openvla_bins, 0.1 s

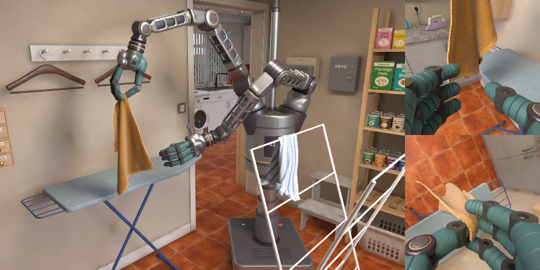R -403 -195 1590, -29 95 8, -90 -25 -35, 0, tips 0 -7 231, 37 -1 230, 0 20 236, -37 -5 230. L -203 112 1733, -91 35 -21, -30 -23 93, 44, tips 0 37 232, 37 -35 235, 0 -35 234, -37 -35 235. Camera 1646, -1 -97 -25

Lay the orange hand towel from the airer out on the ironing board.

129 128 128 129 128 128 0 128 128 128 128 128 128 128 128 128 128 128 128 128 129 129 128 128 128 56 128 128 128 128 128 128 128 128 128 128 128 128
